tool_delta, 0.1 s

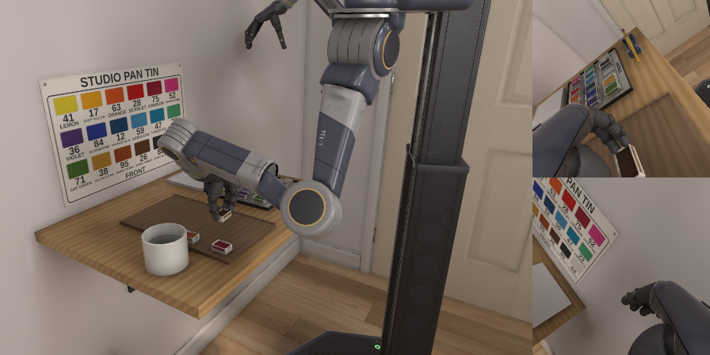R -1 86 1370, 0 100 0, -98 0 18, 96, tips 15 -12 123, 21 106 124, 4 106 125, -13 107 122, -28 104 102. L -105 429 853, 1 100 2, -44 2 -90, 34, tips 15 -22 124, 24 -71 125, 6 -71 125, -10 -41 57, -21 -41 52. Base. Camera 495, 0 37 93, 100 0 0

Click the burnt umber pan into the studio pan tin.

R500500500500500500500 L502470500500500482485t502473492i498514497m500513496r499499499l500500500 B500500500
